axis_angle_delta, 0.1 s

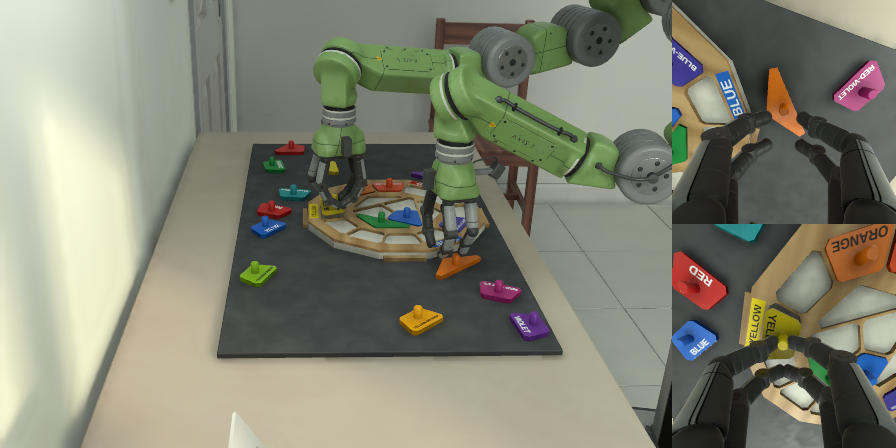R 636 76 59, 0 0 -100, -89 -45 0, 6, tips 18 -12 145, 18 10 145, -18 4 143, -18 -5 143. L 430 224 58, 0 0 -100, -45 90 0, 26, tips 18 21 146, 18 -21 147, -18 -21 146, -18 22 147. Base. Camera 430 1423 632, 14 -90 -42, -99 -16 2

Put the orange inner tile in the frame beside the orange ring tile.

right position: 0.0 -0.2 0.0; gripper: 0.0; thumb: 0.0 2.4 -1.3; index: 0.0 -3.3 -2.0; middle: 0.0 -2.9 -2.0; ring: 0.0 2.9 -1.9
left position: 0.0 -0.1 0.0; gripper: 2.6; thumb: 0.0 0.0 0.0; index: 0.0 0.0 0.0; middle: 0.0 0.0 0.0; ring: 0.0 0.0 0.0
base: 0.0 0.0 0.0
